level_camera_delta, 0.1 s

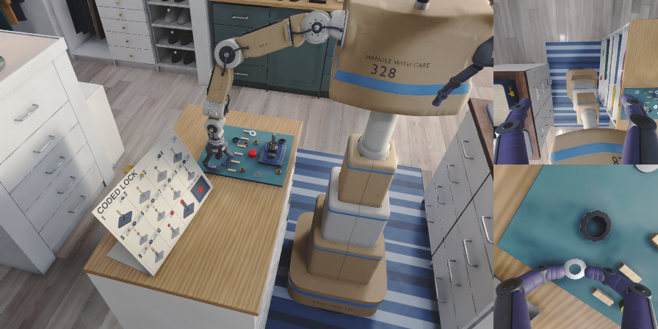R -124 1054 1044, 0 100 0, 92 0 38, 23, tips 0 -21 130, 0 19 131. L 491 446 630, 0 100 -1, -98 0 22, 126, tips 0 75 146, 0 -74 147. Base. Camera 1062, 0 70 71, 100 1 0

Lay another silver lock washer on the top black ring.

R500495500500500500485t500502499i500498499 L499500500 B500500500
